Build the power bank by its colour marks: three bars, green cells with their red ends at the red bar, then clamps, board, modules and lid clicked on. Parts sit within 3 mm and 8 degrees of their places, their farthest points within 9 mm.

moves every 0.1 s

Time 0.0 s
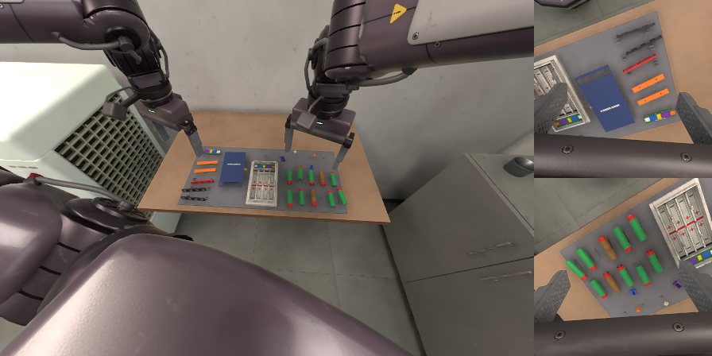C553 R527584329500600500412500547110e554490253 L445586341500600500412500547110e399505282 E528553

R500499498 L500499498
R500497498 L501496498
R501490498e499492502 L501489498e501490502
R501481498e499483502 L500482499e501482502
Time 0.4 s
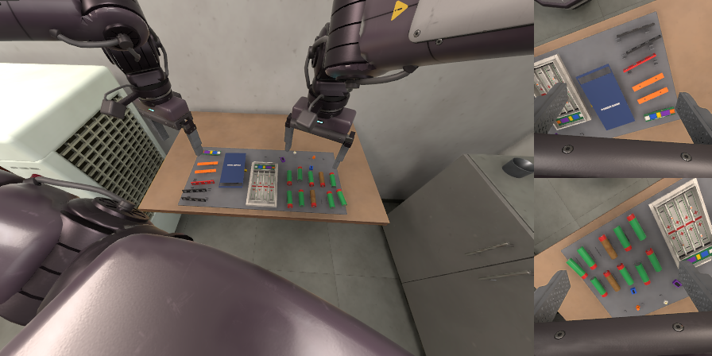C553 R527583329500600500412500547110e554491252 L445585341500600500412500547110e399506281 E528553

R501476498e499480501 L500477499e501478502
R500476498e499481501 L500476498e502479501
R500478499e499482502 L501477498e501479501
R501484499e499483504 L501483498e500481503
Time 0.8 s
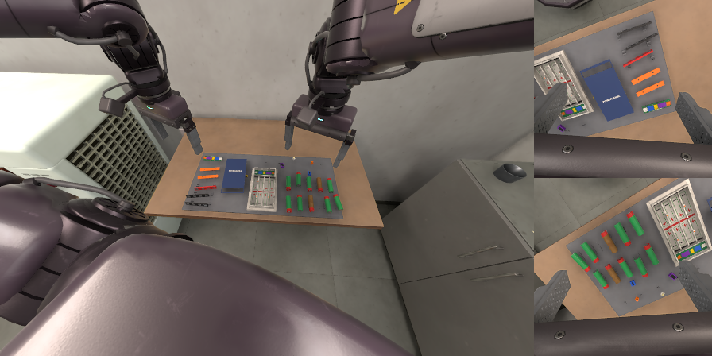C553 R527582329500600500412500547110e554491252 L445584341500600500412500547110e399506281 E528553

R501493499e499489505 L500492498e499488504
hold
R500500498
hold
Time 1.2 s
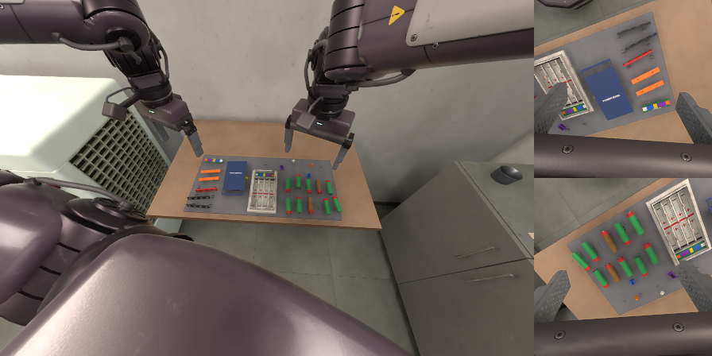C553 R527584329500600500412500547110e554491253 L445586341500600500412500547110e399505282 E528553

L501498498
hold
B503501507
B509504521
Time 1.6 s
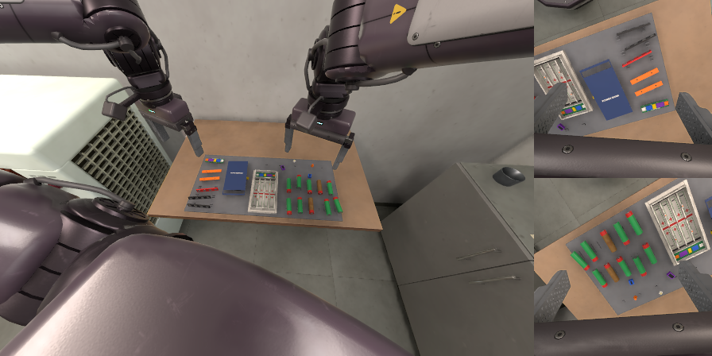C553 R527584330500600500412500547110e554490253 L445585341500600500412500547110e399505283 E528553

B516508537
B521511550
B525513560
B527514566
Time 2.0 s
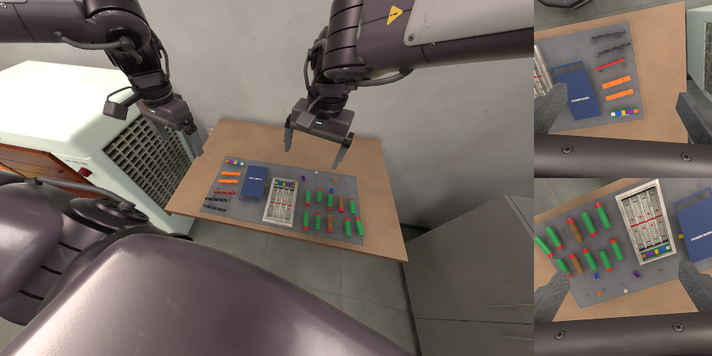C553 R527584330500600499412500547110e554491250 L444586342500600500412500547110e400505283 E528553

B528514569
B527514567
B525513561
B520511550
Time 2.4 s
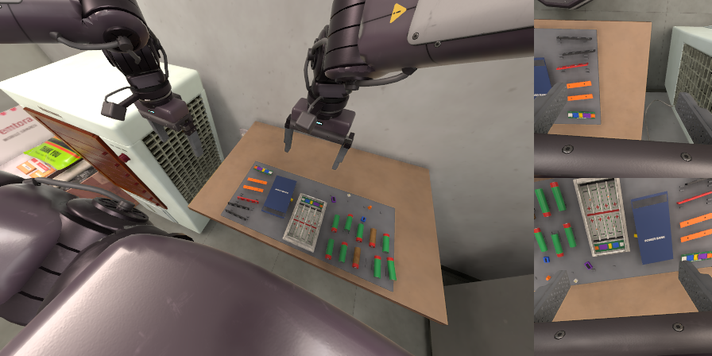C553 R527584329500600500412500547110e555490250 L445586341500600500412500547110e400505282 E528553

B515508538
B510504524
hold
hold
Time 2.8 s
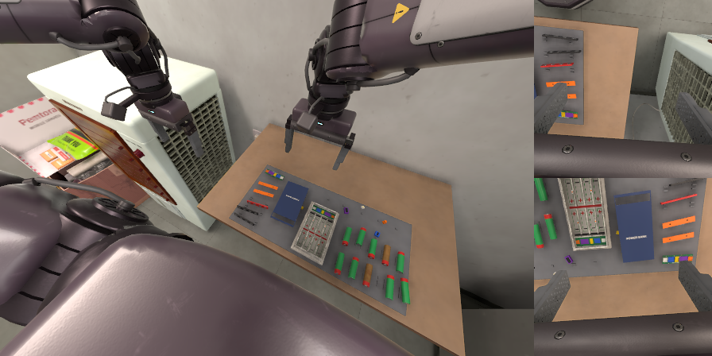C553 R528584329500600500412500547110e555490251 L445586340500600500412500547110e399505280 E528553

hold
hold
hold
hold
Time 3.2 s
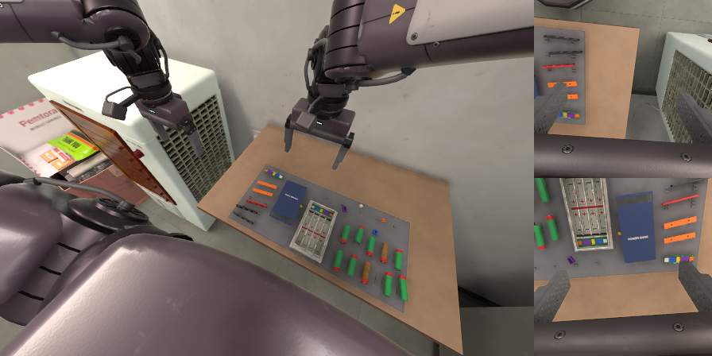C553 R527584330500600500412500547110e554490253 L445586341500600500412500547110e399505282 E528553

hold
hold
hold
E497501
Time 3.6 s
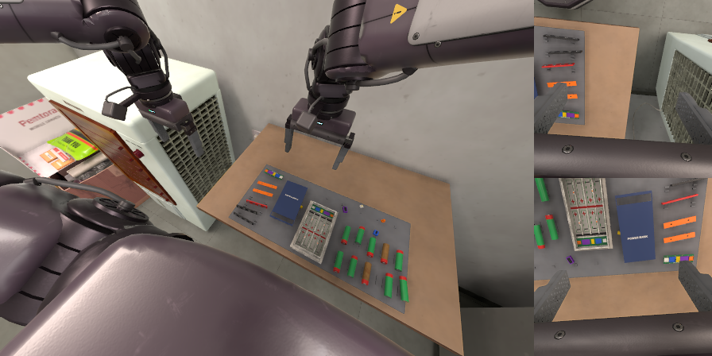C553 R527584329500600500412500547110e554490253 L445585341500600500412500547110e399505282 E528553

E479504
R500500499 E450509
E421513
E407516
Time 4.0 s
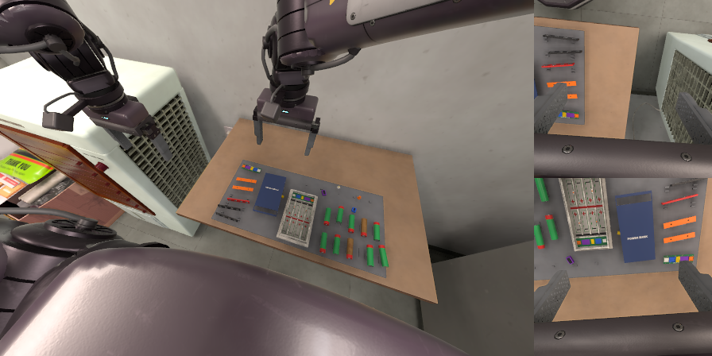C555 R505583333500600500403500525110e549490265 L422585326500600500403500525110e391505258 E515555

E414514
L501499498 E441510
hold
hold
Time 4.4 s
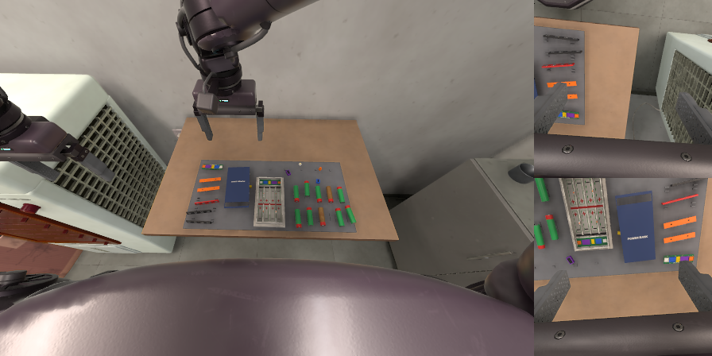C558 R481583332500600500400500500110e540489277 L402584304500600500400500500110e389504230 E500558

hold
hold
hold
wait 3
R502499500500502500500
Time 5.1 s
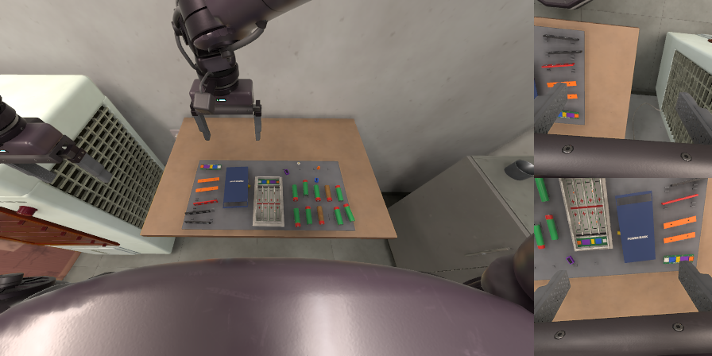C558 R480583332500600500400500500110e540489277 L401584303500600500400500500110e389504229 E500558

R503499500500506501500
R505498501500509501500
R506498502501511501500
R507498503501515501500
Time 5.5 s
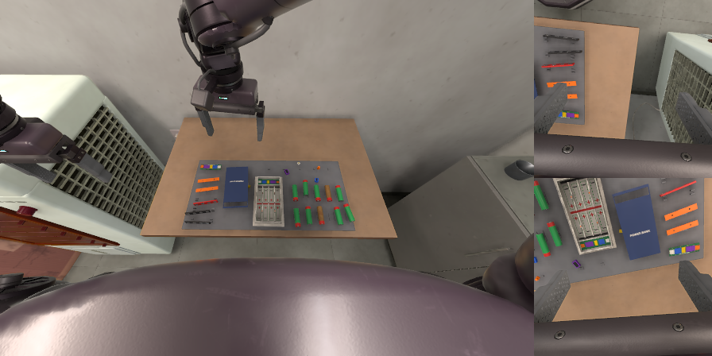C558 R482582333499600500401499515110e542489278 L401584303500600500400500500110e389504229 E500558

R508498503500518502500
R510497503500521502500e508500503
R512497504500523502500e508500502
R512497505500526502500e510501504
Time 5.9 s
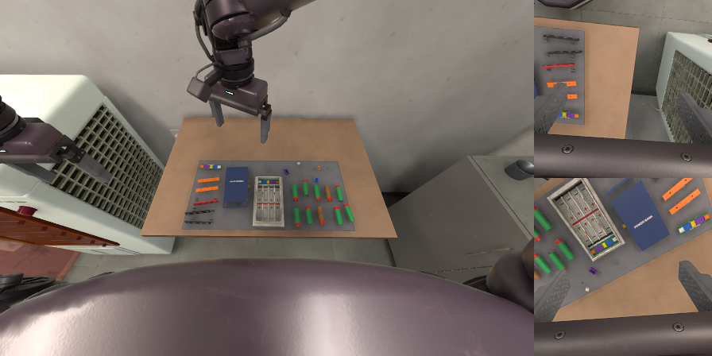C558 R486581335496600501412496548110e546489279 L401584303500600500400500500110e389504229 E500558

R514498505500529502500e513502506
R516498505500531502500e514502506
R517498506499533503500e515502506
R518498506499535503500e516502506
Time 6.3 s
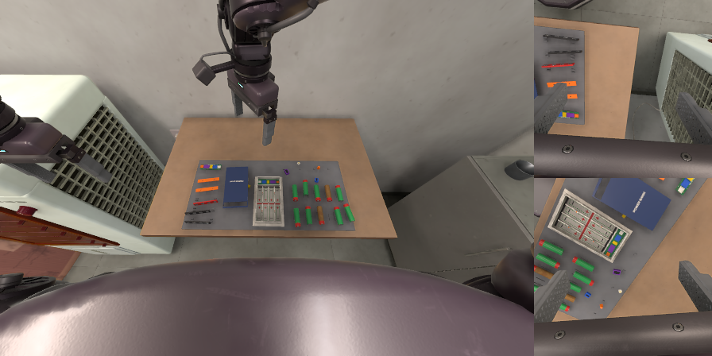C558 R492581339493600503446494584110e553489281 L401584303500600500400500500110e389504229 E500558

R520499505499537503500e517503506
R521499505498539503500e518504505
R522499505498540503500e518505505
R524500504498542502500e519505505
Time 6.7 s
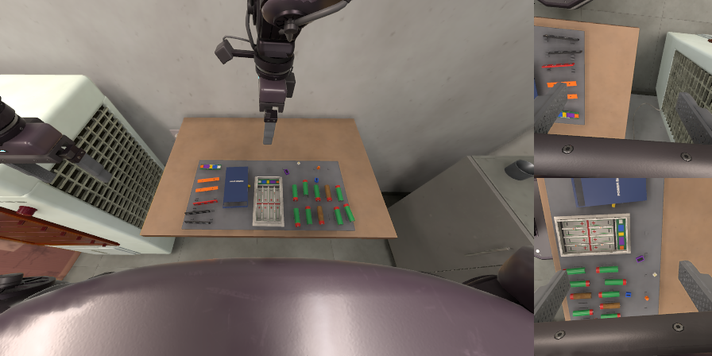C558 R501581341491600505504496600110e562491283 L401584303500600500400500500110e389504229 E500558

R525501503497543502500e519506505
R525502503497543503500e520507505
R526503502497544503500e521507504
R528503502497544502500e520507504
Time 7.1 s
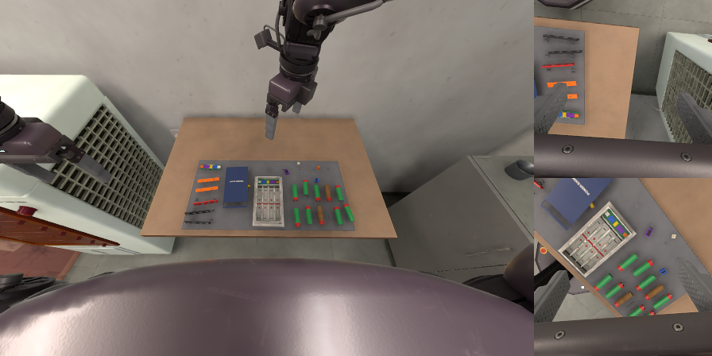C558 R512582343491599506566502575110e573493284 L401584303500600500400500500110e389504229 E500558

R528505500496544502500e519508504
R527505499496544502500e519509503
R528505499496543501500e519510502
R528505497496542501500e519510501
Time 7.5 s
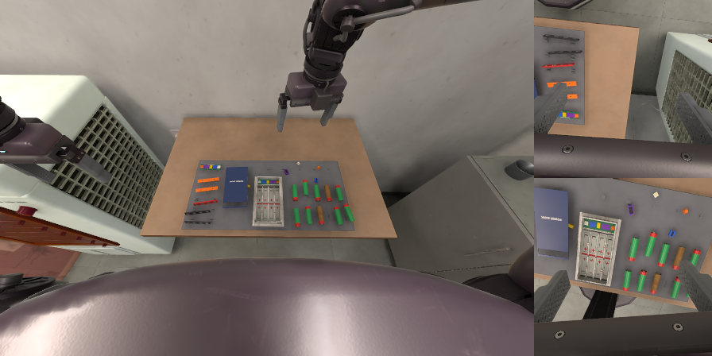C558 R524584343492600505598507517110e582497285 L401584303500600500400500500110e388504229 E500558

R527506496497542501500e519510500
R526506495497541501500e518510500
R526506495497539500500
R525507494497537500500
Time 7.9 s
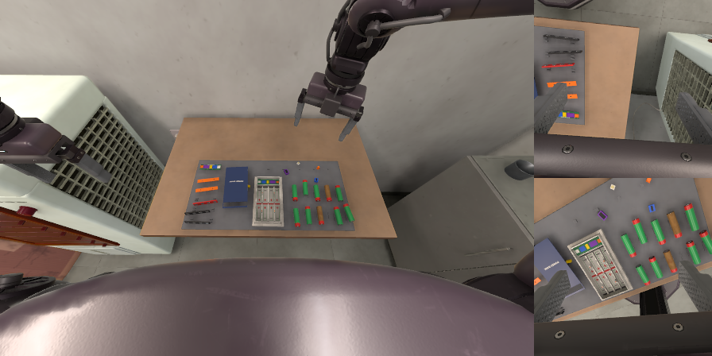C558 R536587342494600505590507456110e591502284 L401584303500600500400500500110e388504229 E500558

R524507493497536500500
R523506493497534500500
R521506493497532500500
R520506493497530499500
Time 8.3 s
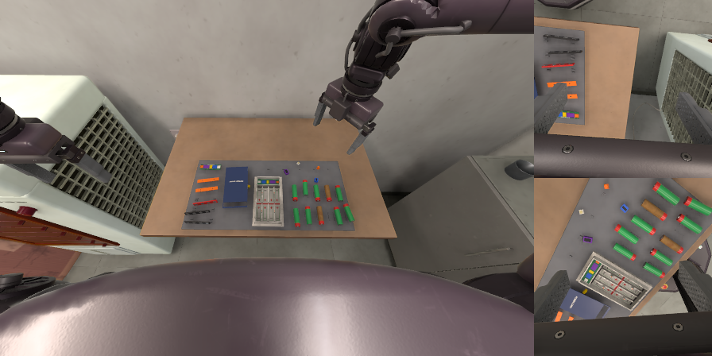C558 R545591339496600503556505417110e599507283 L401584303500600500400500500110e388504229 E500558

R518505493498527499500
R516505493499524499500
R515505493498522499500
R513504493498520499500
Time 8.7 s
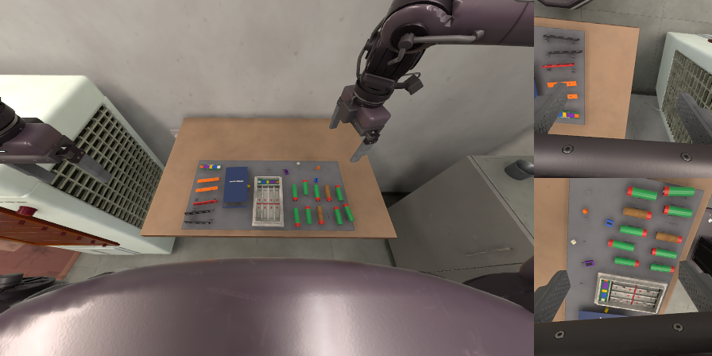C558 R552593336498600501522501403110e603510282 L401584303500600500400500500110e388504229 E500558

R512503494499517499500
R509503495499513499500
R507502495499510499500
R506501496500507499500
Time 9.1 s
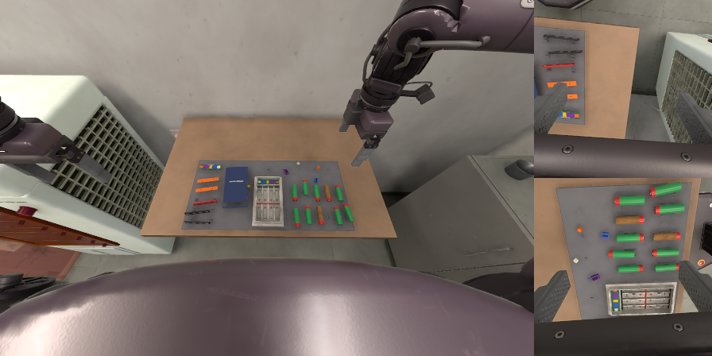C558 R556594335500600500503500400110e606512281 L401584303500600500400500500110e388504229 E500558

R504500498500505500500
R502500498
hold
hold
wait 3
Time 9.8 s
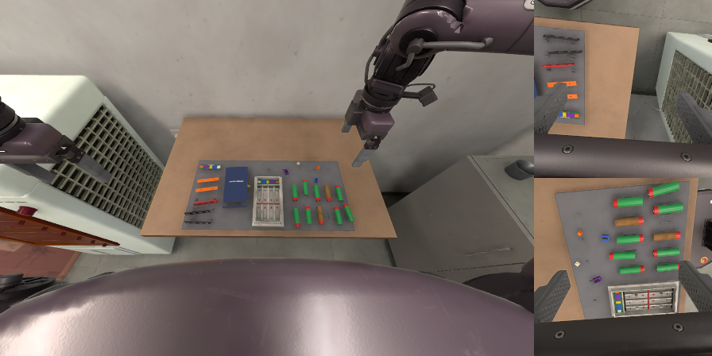C558 R556594334500600500500500400110e607513281 L401584303500600500400500500110e388504229 E500558

R501499498
hold
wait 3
L500500499500500499500
L500501499501500498500
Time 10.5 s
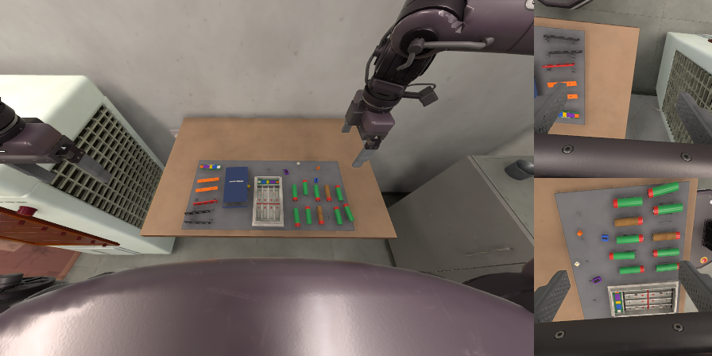C558 R556594334500600500500500400110e607513280 L401585303501600500400501500110e388504229 E500558

L500502499502500497500
L500502498502500496500
L500503498502501495500e491513496
L501505500503501493500
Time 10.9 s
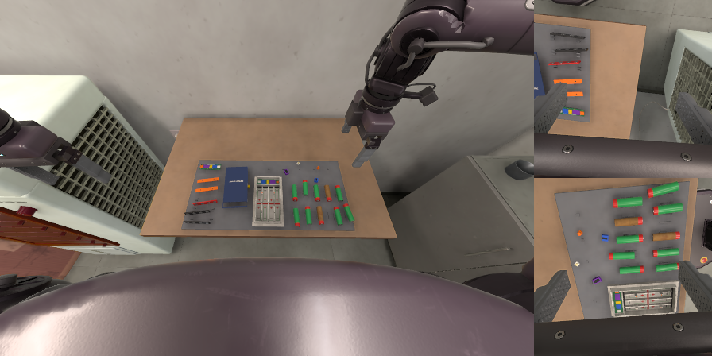C558 R556594334500600500500500400110e607513281 L401586303507600503400507500110e385508227 E500558

L502507501504501492500e487521496
L504508501504502492500e486523496
L506509502504504491500e486525497
L509510504504505490500e486527500
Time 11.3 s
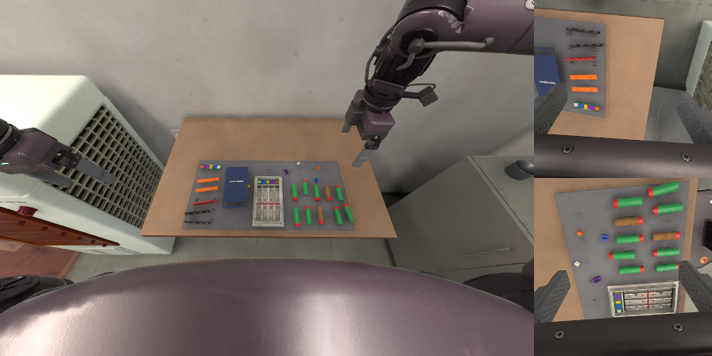C558 R556594334500600500500500400110e607513281 L402590305520598508402520505110e380519224 E500558

L513511506505506489500e486530502
L516512507505507489500e486533505
L520511509505509489500e487532509
L524511510505510490500e488533514
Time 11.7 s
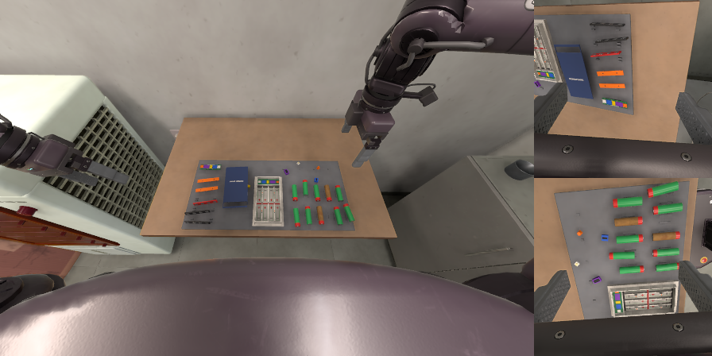C558 R556594334500600500500500400110e607513281 L409595308538592512408536518110e374532225 E500558

L528510512506512490500e489534518
L531509513506514491500e491531523
L534507513506515492500e494528528
L537505513506517493500e495525532
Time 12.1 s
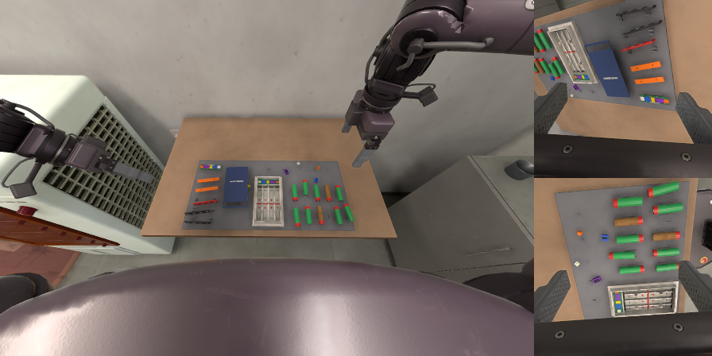C558 R556594334500600500500500400110e607513281 L422600315553584510420546539110e370546234 E500558

L538503512507518495500
L538502511507519496500
Re499500502 L537501510507519498500e503510540
L536500509507520501500e506502541
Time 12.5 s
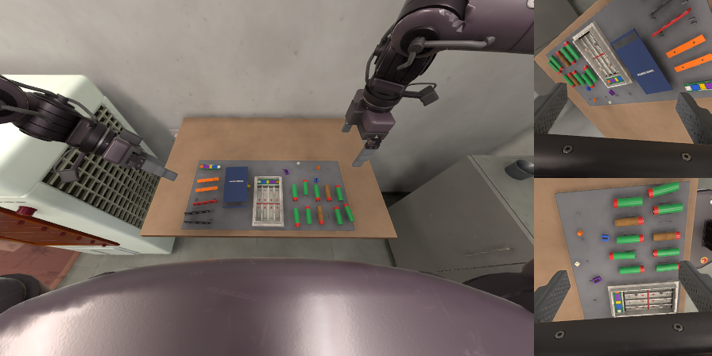C558 R556594334500600500500500400110e607513280 L438601320560580502437546563110e370553249 E500558

L536499508508522503500e509496544
L531499507507521505500e510489542
L524499505507519506500e513486536
L519498505507518507500e513480532
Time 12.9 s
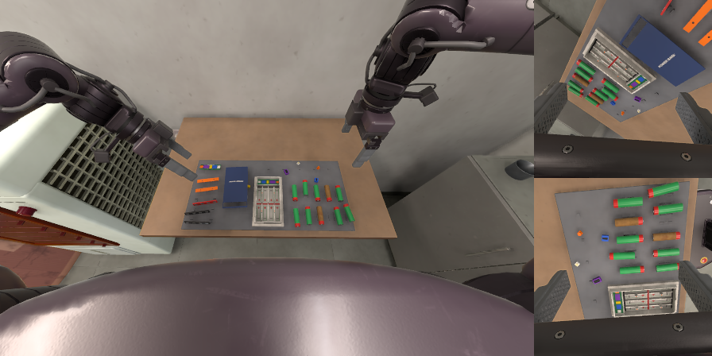C558 R556594334500600500500500400110e607513280 L451601323553584492460533585110e374549266 E500558

L514498504507517509500e514477529
R500499498 L509498504507516510500e517473526
L504498505506514511500e517472522
L499497507506512512500e517472518
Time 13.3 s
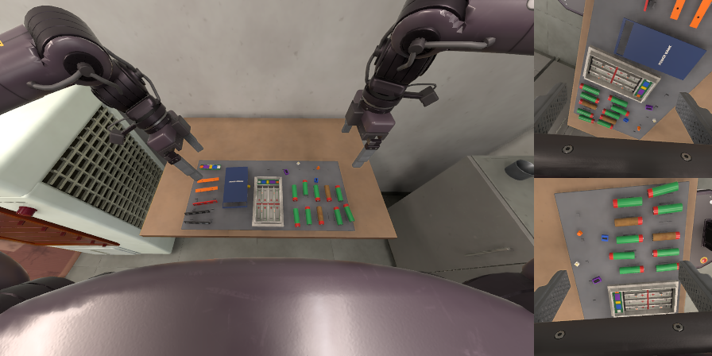C558 R556594334500600500500500400110e607513280 L455600326537592489478520596110e381537277 E500558

L495496507506511512500e517473514
L493495507506510511500e517472510
L491494507505509511500e516473507
L489493506505507511500e516476506
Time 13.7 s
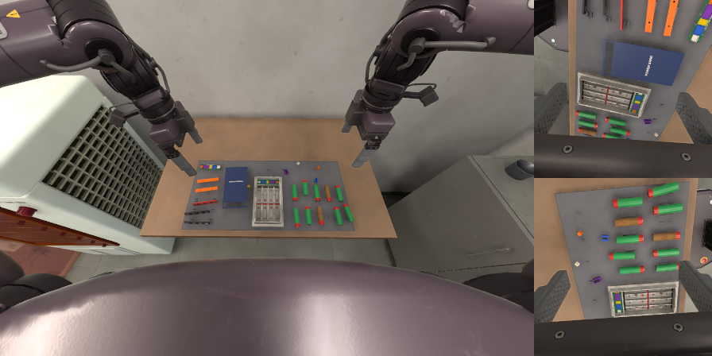C558 R556594334500600500500500400110e607513280 L452599330519598493491509599110e388525281 E500558

L489493506505505510500e514479503
L489493506504504508500e513481502
L489493505503504507500e512484502
L491494503502503506500e510487502
